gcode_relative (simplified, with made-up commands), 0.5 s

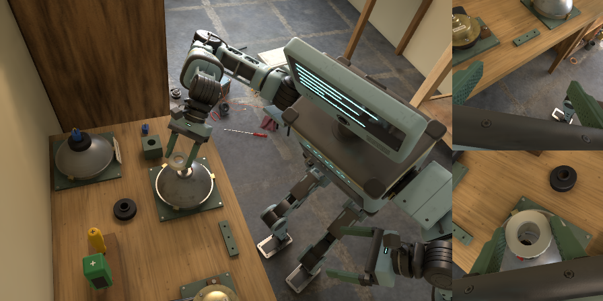R 509 -265 1011, 59 26 -76, 41 -91 0, 57. L 376 199 1062, 34 -73 -60, -92 -39 -5, 110. Base. Camera 829 242 1807, -44 -44 -78, -78 62 9

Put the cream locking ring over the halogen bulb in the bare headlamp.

T1 G91 G1 X-2.8 Y-0.2 Z-0.3 A-0.3 B-0.3 C0.3 S47.5
